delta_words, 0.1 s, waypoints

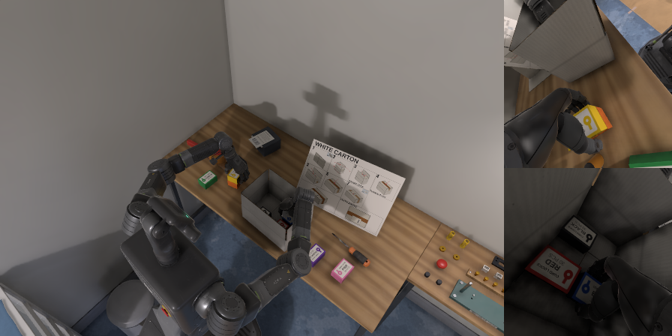R 124 1438 843, 19 97 -19, -68 26 68, 51, tips 15 12 124, 21 78 125, 4 78 125, -13 77 122, -28 75 109. L -133 1406 1066, -22 97 13, -84 -26 48, 70, tips 15 -4 125, 21 -89 125, 4 -90 125, -12 -89 121, -27 -91 108. Base. Camera 2273, -3 78 62, 100 3 0

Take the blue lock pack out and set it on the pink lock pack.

R right 0 ccw 1 close 14t501518498i500487498m500496499r500499499l500500500 L right 1 near 1 tipaway 0 open 1t500500500i500499500m500499500r500500500l500500500 B500500500
